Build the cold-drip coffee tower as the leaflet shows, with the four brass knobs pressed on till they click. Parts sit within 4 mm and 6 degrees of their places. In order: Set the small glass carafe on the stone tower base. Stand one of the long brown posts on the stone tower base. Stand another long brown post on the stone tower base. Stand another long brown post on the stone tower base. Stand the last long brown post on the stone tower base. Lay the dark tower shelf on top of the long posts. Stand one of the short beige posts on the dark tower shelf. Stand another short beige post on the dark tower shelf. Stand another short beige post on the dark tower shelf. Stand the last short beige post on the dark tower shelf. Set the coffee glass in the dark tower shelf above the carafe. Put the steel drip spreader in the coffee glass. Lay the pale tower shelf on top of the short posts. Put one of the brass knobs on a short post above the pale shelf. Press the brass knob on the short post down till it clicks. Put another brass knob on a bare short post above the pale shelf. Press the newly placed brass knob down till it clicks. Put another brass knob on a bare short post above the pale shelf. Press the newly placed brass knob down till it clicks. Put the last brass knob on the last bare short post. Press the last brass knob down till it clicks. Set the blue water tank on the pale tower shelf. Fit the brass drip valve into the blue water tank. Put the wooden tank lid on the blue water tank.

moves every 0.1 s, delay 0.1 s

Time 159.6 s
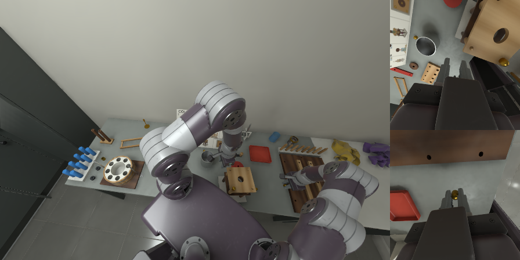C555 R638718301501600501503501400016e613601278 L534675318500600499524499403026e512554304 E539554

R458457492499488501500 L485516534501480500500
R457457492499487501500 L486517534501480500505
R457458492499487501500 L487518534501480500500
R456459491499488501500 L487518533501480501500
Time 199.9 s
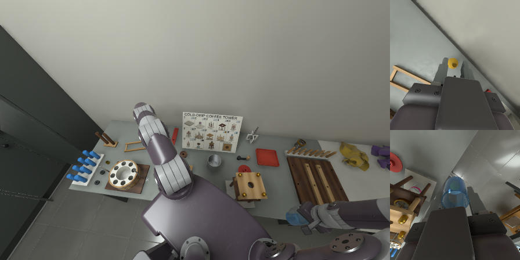C555 R615680257501600500563500422058e602557249 L400709423476587543587500548033e441616350 E539554

R483460513500490500500 L500521500
R477460517500489501500 L500518499501500500500
R472462521500489501500 L500513499501500500467
R468467525501489501500 L501506499
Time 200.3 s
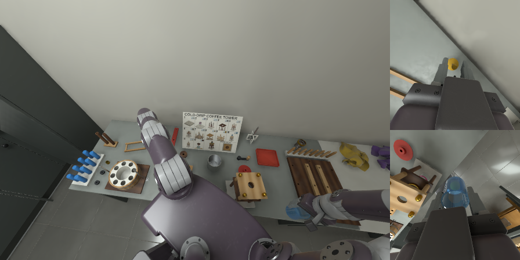C555 R608664263501600500573499432058e588545247 L401717424476587544587500548031e443626350 E539554

R464473528501488501500 L501499498
R461479530500488501500 L504489497
R459484531500488501500 L508477496500501500500
R458492532501489501500 L518465492500502500500
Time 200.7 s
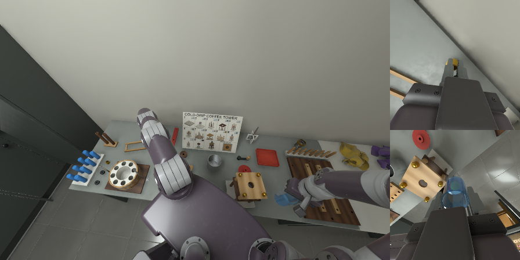C555 R592654274501600499583498445058e572539245 L402716423476586544587500548012e443626350 E539554

R459499531501489502500 L527459485500503500500
R463506527501489502500 L534455482500503500500
R469511523501491501500 L538456481499504500500
R477513517501493501500 L539457481499505499500
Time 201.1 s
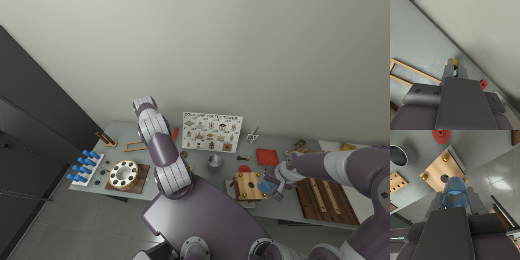C555 R576654287501600499591499458058e565539251 L413700418477586546589500545012e447603349 E539554

R485512510501495501500 L541458480499506499500
R493507504 L542460479500506500500
R498503500 L544462478500506500500
Re500501500 L546463478499507500500e523458485
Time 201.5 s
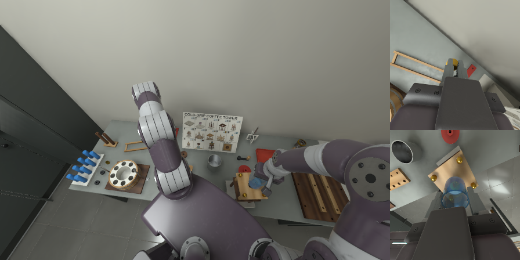C555 R571659291500600500593500464058e563542257 L429684410481586547593500538012e455581344 E539554

L547465478499508500500e524460484
Re500499501 L549469477499509499500e525465481
Re500500499 L550472477500510499500e525469479
L552477475500511500500
